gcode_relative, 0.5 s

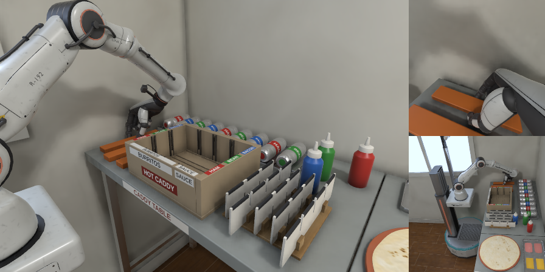R 553 316 902, -42 0 -91, -1 100 0, 22, tips 22 36 176, 21 97 178, 9 62 101, -14 57 90, -30 56 81. Base. Camera 96 -541 1263, 67 64 -36, 69 -73 -1

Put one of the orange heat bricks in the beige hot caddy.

G91 G1 X-1.1 Y-0.3 Z1.2 A0.0 B0.0 C0.0 S7.7
M100 (index) 0.1 -1.3 -0.3
M100 (middle) 0.1 0.2 -5.6
M100 (ring) -0.8 1.1 -5.5
M100 (little) -0.3 1.8 -5.1
